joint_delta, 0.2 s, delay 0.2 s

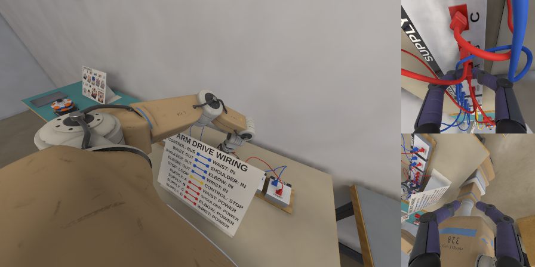R joints 143 47 -125 100 -84 58 -99, 315 -300 1280, -20 36 -91, -57 -80 -19, 28, tips 0 -23 146, 0 22 146. L joints 79 14 -124 54 -71 2 147, 420 351 896, -10 33 -94, -97 -23 3, 6, tips 0 12 143, 0 -10 143. Torso joints 652. Base. Head 50 44. Camera 69 61 1526, 46 56 -69, 77 -64 0

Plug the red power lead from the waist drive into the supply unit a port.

R501501501502500500501499t500500500 L503503503509497498502494t500471483i500541470 B500500500 E499500
